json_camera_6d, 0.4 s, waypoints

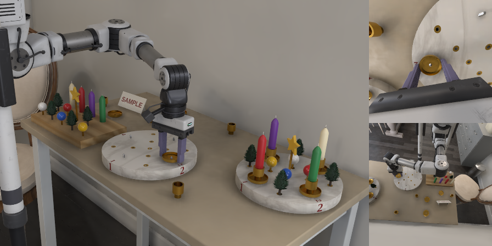R -36 89 1205, -4 93 36, -80 -24 54, 52. Base. Camera 575, 5 -93 -37
{"arm": {"position": [-0.036, 0.089, 1.205], "rotation": [-0.596, 0.266, -0.758, -0.802, -0.245, 0.545], "gripper": 0.052}, "base": [0.000, 0.000, 0.000]}

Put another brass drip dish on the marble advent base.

{"arm": {"position": [-0.036, 0.091, 1.205], "rotation": [-0.595, 0.265, -0.758, -0.802, -0.244, 0.545], "gripper": 0.067}, "base": [0.000, 0.000, 0.000]}
